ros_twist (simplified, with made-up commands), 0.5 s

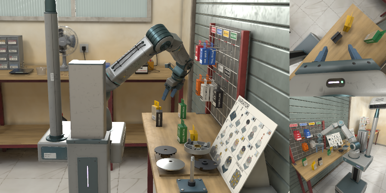R 402 -346 179, 32 33 -89, 77 -64 4, 68. Base. Camera -1588 -234 674, 97 1 -24, 1 -100 1

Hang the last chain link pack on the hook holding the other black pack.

twist: {linear: {x: 0.057, y: 0.076, z: -0.036}, angular: {x: 0.10, y: 0.01, z: 1.06}}
gripper: {position: 0.068}
cmd_vel: {linear: {x: 0.000, y: 0.000}, angular: {z: 0.000}}
